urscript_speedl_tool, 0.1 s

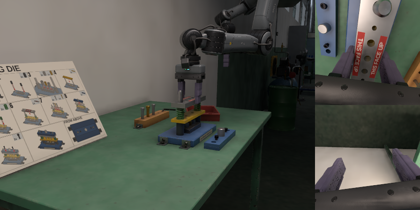R 416 93 1869, 0 100 0, -27 0 -96, 94. L 114 176 1070, 0 100 0, -88 0 47, 50. Base. Camera 1160, 0 18 98, 100 0 0

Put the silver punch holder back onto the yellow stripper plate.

speedl(in_tool([0.000, 0.000, 0.000, 0.00, 0.00, 0.00]), a=5) # right
rq_move(0) # right
speedl(in_tool([0.000, 0.000, 0.000, 0.00, 0.00, 0.00]), a=5) # left
rq_move(76) # left
set_base([0.000, 0.000, 0.00])
